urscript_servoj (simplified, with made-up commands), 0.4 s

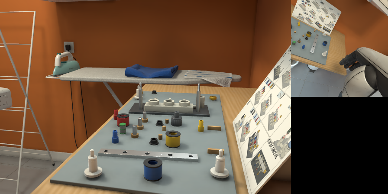R joints 26 -13 120 11 48 -51, 521 -135 278, 0 0 -100, 100 0 0, 136, tips 21 -15 175, 30 148 177, 6 149 178, -18 150 173, -40 147 146. Torso joints 538. Base. Camera 1160 -431 320, -49 83 -26, 86 51 -1
servoj([0.4464, -0.2244, 2.0930, 0.1876, 0.8353, -0.8967])
rq_move(0)
set_thumb([0.021, -0.015, 0.175])
set_index([0.030, 0.148, 0.177])
set_middle([0.006, 0.149, 0.178])
set_ring([-0.018, 0.150, 0.173])
set_little([-0.040, 0.147, 0.146])
set_torso([0.538])
set_base([0.000, 0.000, 0.0000])

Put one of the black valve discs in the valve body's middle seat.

servoj([0.4458, -0.2247, 2.0876, 0.1823, 0.8414, -0.8939])
set_torso([0.529])
